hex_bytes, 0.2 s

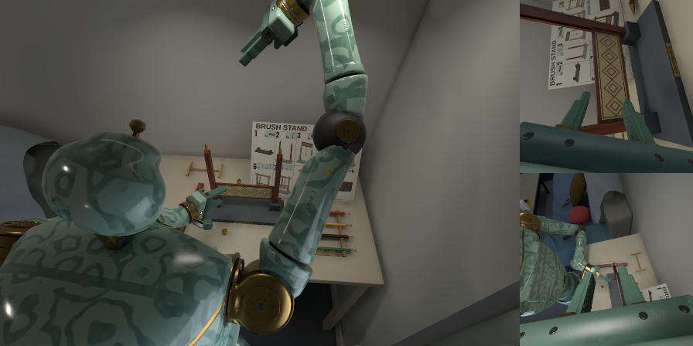R -26 274 601, -68 73 5, 6 -1 100, 36. L -123 748 562, 62 32 71, -29 94 -18, 50. Base. Camera 893, 1 74 67, 100 -2 0

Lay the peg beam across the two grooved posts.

800800800800800800AB37947F176F6928AE8BB8B3800800800
